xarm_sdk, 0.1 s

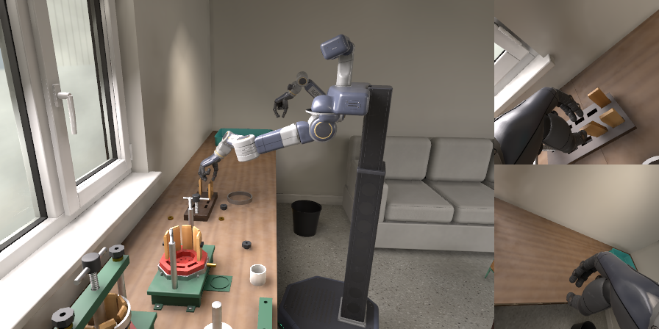R 397 -379 404, 0 0 -100, 99 -17 0, 16, tips 15 31 124, 23 63 126, 6 62 126, -10 40 66, -22 39 59. L 638 72 139, 0 0 -100, -96 -26 0, 22, tips 14 -28 125, 24 -65 125, 6 -65 125, -10 -40 66, -21 -40 59. Base. Camera -85 1499 735, 33 -89 -31, -94 -35 1
right.set_servo_cartesian([397.5, -378.6, 403.8, -179.9, -0.1, 80.2])
right.set_gripper_position(143)
right.move_thumb(15.3, 31.4, 124.1)
right.move_index(23.3, 62.7, 125.8)
right.move_middle(6.4, 62.4, 125.7)
right.move_ring(-9.8, 40.0, 66.1)
right.move_little(-21.5, 39.3, 59.2)
left.set_servo_cartesian([638.2, 71.9, 139.3, 179.9, 0.3, -74.7])
left.set_gripper_position(197)
left.move_thumb(14.4, -27.8, 124.5)
left.move_index(23.9, -65.3, 125.1)
left.move_middle(6.0, -64.9, 124.7)
left.move_ring(-10.1, -40.1, 65.8)
left.move_little(-21.3, -39.6, 59.0)
base.move(0.0, 0.0, 0.0)

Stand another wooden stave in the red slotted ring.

right.set_servo_cartesian([397.5, -378.1, 403.8, -179.9, -0.1, 80.2])
right.set_gripper_position(139)
right.move_thumb(15.4, 31.8, 124.1)
right.move_index(23.8, 62.1, 125.3)
right.move_ring(-9.8, 40.1, 66.3)
right.move_little(-20.9, 39.0, 59.5)
left.set_servo_cartesian([638.7, 68.7, 138.7, 179.9, 0.1, -74.7])
left.set_gripper_position(194)
left.move_thumb(14.5, -27.8, 124.5)
left.move_ring(-10.2, -40.0, 65.8)
left.move_little(-21.6, -39.6, 58.3)
base.move(0.0, 0.1, 0.0)
